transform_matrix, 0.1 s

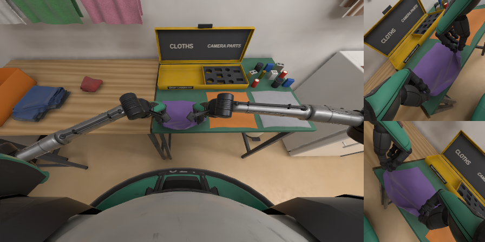R 381 -76 66, -12 0 -99, 92 38 -11, 0, tips 15 37 125, 21 51 126, 4 52 125, -13 47 122, -27 49 110. L 375 96 74, -11 1 -99, -92 37 10, 0, tips 14 -37 126, 22 -49 125, 2 -47 125, -13 -47 121, -27 -49 109. Base. Head 0 57. Camera 90 0 567, 50 0 -87, 0 -100 0
right matrix: -0.373 0.920 -0.118 0.381 0.927 0.376 -0.002 -0.076 0.043 -0.110 -0.993 0.066; gripper: 0.000; thumb: 0.015 0.037 0.125; index: 0.021 0.051 0.126; middle: 0.004 0.052 0.125; ring: -0.013 0.047 0.122; little: -0.027 0.049 0.110
left matrix: -0.371 -0.922 -0.108 0.375 -0.928 0.372 0.006 0.096 0.034 0.102 -0.994 0.074; gripper: 0.000; thumb: 0.014 -0.037 0.126; index: 0.022 -0.049 0.125; middle: 0.002 -0.047 0.125; ring: -0.013 -0.047 0.121; little: -0.027 -0.049 0.109
base: 0.000 0.000 0.000
head: 0.001 0.999

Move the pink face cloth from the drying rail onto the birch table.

right matrix: -0.371 0.914 -0.162 0.389 0.927 0.376 -0.002 -0.077 0.059 -0.150 -0.987 0.072; thumb: 0.017 0.057 0.117; index: 0.020 0.040 0.122; middle: 0.004 0.047 0.123; little: -0.027 0.050 0.109
left matrix: -0.369 -0.917 -0.151 0.387 -0.928 0.372 0.006 0.095 0.050 0.143 -0.988 0.082; thumb: 0.019 -0.071 0.110; index: 0.019 -0.032 0.117; middle: 0.005 -0.039 0.121
